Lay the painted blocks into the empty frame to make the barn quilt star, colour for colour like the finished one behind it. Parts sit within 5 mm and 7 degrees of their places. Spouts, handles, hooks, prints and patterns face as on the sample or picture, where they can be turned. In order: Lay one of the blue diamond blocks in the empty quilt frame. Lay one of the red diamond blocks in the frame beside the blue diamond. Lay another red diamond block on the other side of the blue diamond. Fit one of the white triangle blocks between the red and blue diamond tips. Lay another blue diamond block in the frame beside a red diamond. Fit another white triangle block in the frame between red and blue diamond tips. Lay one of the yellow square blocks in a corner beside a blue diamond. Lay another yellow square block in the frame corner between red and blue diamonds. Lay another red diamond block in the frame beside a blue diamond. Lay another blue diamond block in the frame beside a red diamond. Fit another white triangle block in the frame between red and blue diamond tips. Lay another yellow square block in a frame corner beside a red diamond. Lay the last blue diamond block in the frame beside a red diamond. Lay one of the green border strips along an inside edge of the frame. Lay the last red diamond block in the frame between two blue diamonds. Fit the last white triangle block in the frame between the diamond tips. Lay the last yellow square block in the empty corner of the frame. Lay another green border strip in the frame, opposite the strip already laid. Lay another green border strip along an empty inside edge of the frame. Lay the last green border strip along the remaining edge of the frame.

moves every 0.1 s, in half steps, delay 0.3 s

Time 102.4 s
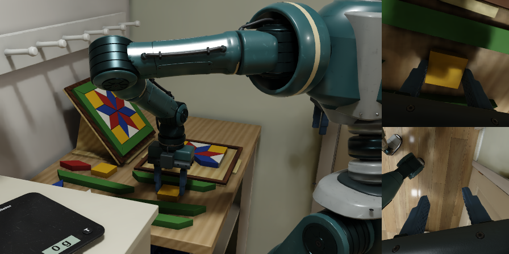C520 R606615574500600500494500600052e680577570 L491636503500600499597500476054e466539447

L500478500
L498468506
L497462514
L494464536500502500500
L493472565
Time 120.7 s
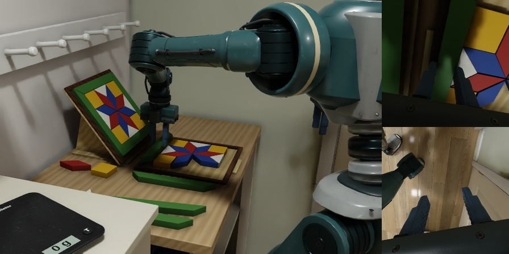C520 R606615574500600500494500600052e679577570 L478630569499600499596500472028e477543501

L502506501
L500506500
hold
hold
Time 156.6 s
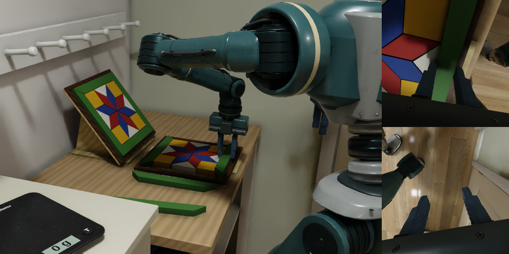C520 R606615574500600500494500600052e680577570 L531631553499600500596501472028e481546507

hold
hold
L500500500500500500516
hold
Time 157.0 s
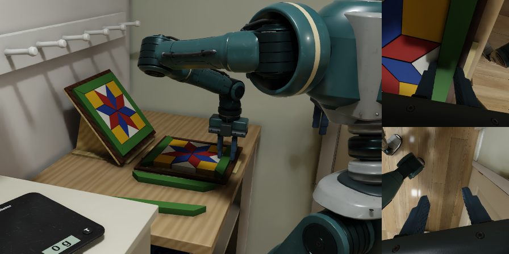C520 R606615574500600500494500600052e680577570 L530633553499600500596501472028e482547507

hold
hold
L500496500
L500490500
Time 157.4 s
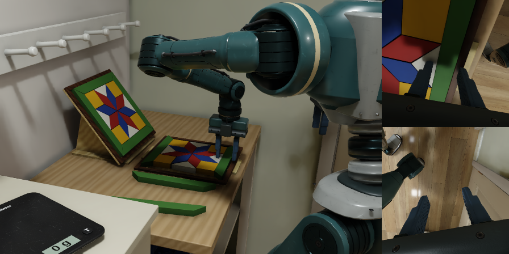C520 R606615574500600500494500600052e680577570 L530633553499600500596501472043e482547507

L494484500500502500500
L484476497500506500500
L461472489500518500500
L429472478500532500500
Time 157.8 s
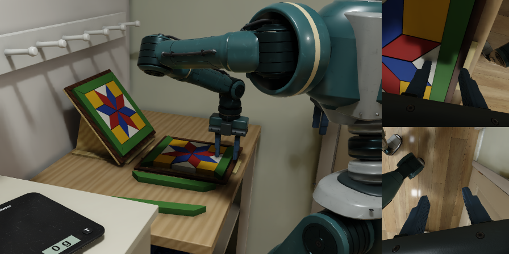C520 R606615574500600500494500600052e680577570 L531631553499600500596501472044e481546507

L401474467500546500500
L389478454500554500500e450462411
L388482439500556500500
L393484428500556500500
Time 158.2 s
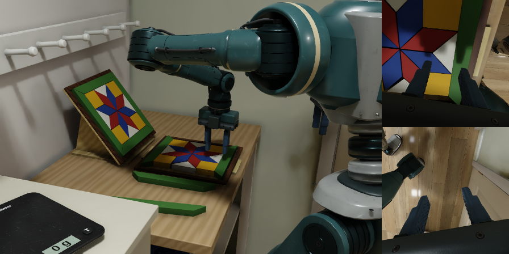C520 R606615574500600500494500600052e680577570 L520625550499600500590501456044e476542501

L405486413499558502500
L417488402499558502500
L431490390499558502500e489484370
L447492383499558502500
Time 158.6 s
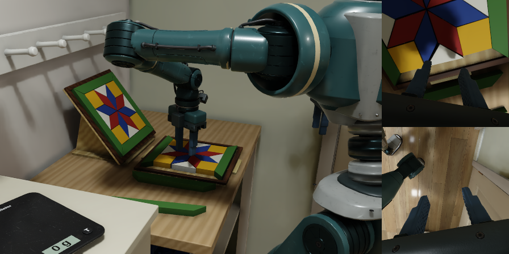C520 R606615574500600500494500600052e679577570 L497622536500600501566500425044e467535479

L463494378500558500500
L480498373498558499500
L492500381497554501500
L499504396497546501500
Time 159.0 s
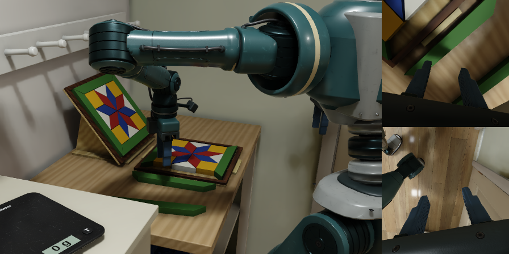C520 R606615574500600500494500600052e680577570 L485620513500600501529501404044e465533451

L500506424497534501500
L501508454497520501500
L501506479500510500500
hold
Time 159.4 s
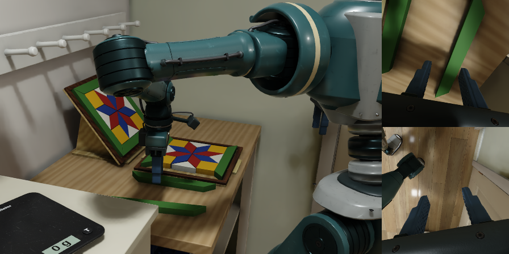C520 R606615574500600500494500600052e680577570 L484620490501600500494500400044e473535424

hold
L500500500
hold
L500504500
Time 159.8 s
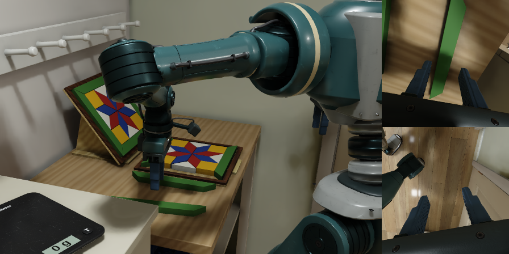C520 R606615574500600500494500600052e680577570 L484621486501600500487501401044e477535417

L500510500
L500518500
L500530500
L500538500
L500542500
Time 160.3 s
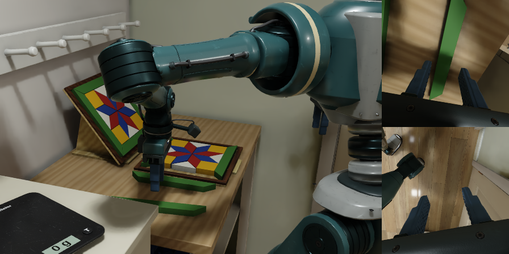C520 R606615574500600500494500600052e679577570 L484622486501600500487500401044e477535418

L500540500
L502534501
L500526500
L500516500
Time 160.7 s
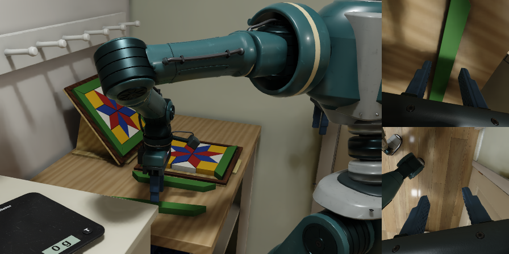C520 R606615574500600500494500600052e679577570 L484630485501600500487500401044e474536422

L500510500
hold
hold
hold
